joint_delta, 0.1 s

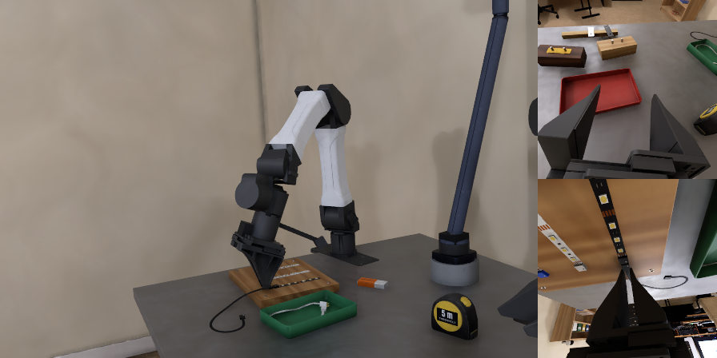R joints 23 5 121 35 103 31, 364 -186 872, 39 -7 -92, 17 98 0, 9. L joints -57 -17 153 37 26 92, 298 351 954, 78 -44 -44, -53 -85 -9, 75. Camera 934 771 1280, -52 -84 -17, -84 54 -7

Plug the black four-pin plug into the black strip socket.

R499503496509495501491
